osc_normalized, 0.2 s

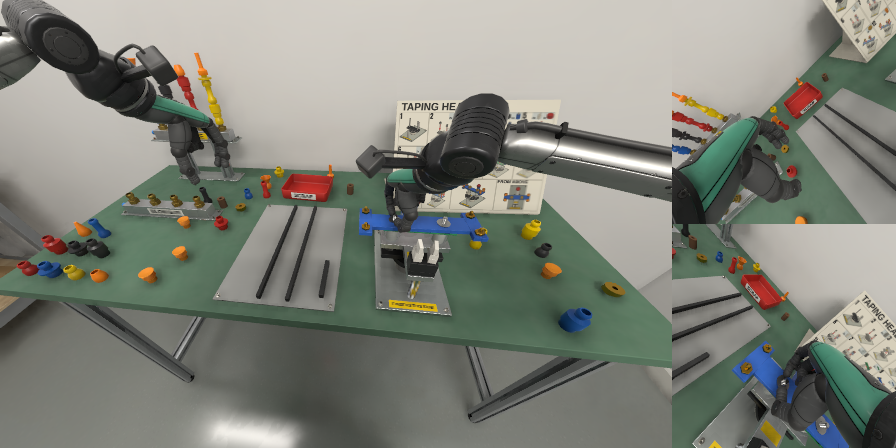R 506 -58 128, 0 0 -100, 97 26 0, 8, tips 18 31 106, 18 62 109, 6 45 64, -10 43 57, -22 41 51. L 527 305 214, -1 1 -100, -99 17 2, 56, tips 15 -11 125, 24 -82 126, 6 -82 125, -10 -40 66, -22 -39 59. Base. Head 7 31. Camera 165 11 408, 75 10 -65, 12 -99 -2

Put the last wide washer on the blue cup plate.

[0.000, 0.000, 0.000, 0.000, 0.000, 0.000, 0.91, 0.000, 0.000, 0.000, 0.000, 0.000, 0.000, 0.000, -0.006, 0.007, 0.001, -0.001, 0.007, 0.004, 0.000, 0.007, 0.000, 0.000, 0.000, 0.000, 0.000, 0.000, -0.18, 0.000, 0.000, 0.000, 0.000, 0.000, 0.000, 0.000, 0.000, 0.000, 0.000, 0.000, 0.000, 0.000, 0.000, 0.000, 0.000, 0.000, 0.000, 0.000, 0.000]
